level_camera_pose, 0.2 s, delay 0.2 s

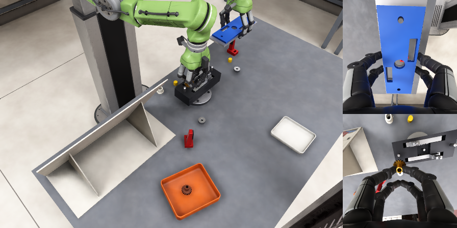R 78 661 643, 0 100 0, 80 0 60, 7, tips 18 -12 146, 18 11 146, -18 6 146, -18 -4 145. L 257 645 924, 0 100 0, -70 0 71, 69, tips 18 42 146, 18 -43 146, -18 -43 146, -18 42 146. Base. Camera 828, 0 80 60, 100 -1 0
R520665411500600500580500560007t500500500i500500500m500500500r500500500 L564661481500600500430500571069t500500500i500500500m500500500r500500500 B500500500

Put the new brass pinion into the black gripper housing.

R521665413500600500580500560000t500516492i500476488m500476486r500523486 L565661481500600500430500571054t500461488i500556478m500556478r499446476
